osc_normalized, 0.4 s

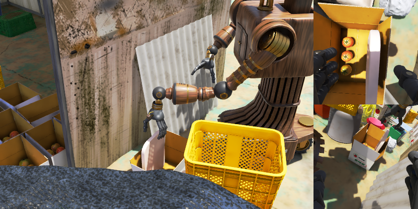R 294 -259 475, 38 83 -40, 89 -20 42, 126, tips 0 -75 145, 23 74 147, 0 74 147, -23 74 147. L 652 196 377, 17 27 -95, 80 -60 -3, 91, tips 0 55 145, 23 -53 147, 0 -53 147, -23 -53 147. Camera 681 1656 1539, -3 -83 -55, -100 5 -2

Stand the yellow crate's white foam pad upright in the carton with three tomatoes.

[0.000, 0.000, 0.000, 0.000, 0.000, 0.000, -1.00, 0.000, 0.000, 0.000, 0.000, 0.000, 0.000, 0.000, 0.000, 0.000, 0.000, 0.000, 0.000, -0.056, 0.119, 0.258, 0.000, 0.000, 0.000, -0.43, 0.000, 0.000, 0.000, 0.000, 0.000, 0.000, 0.000, 0.000, 0.000, 0.000, 0.000, 0.000]
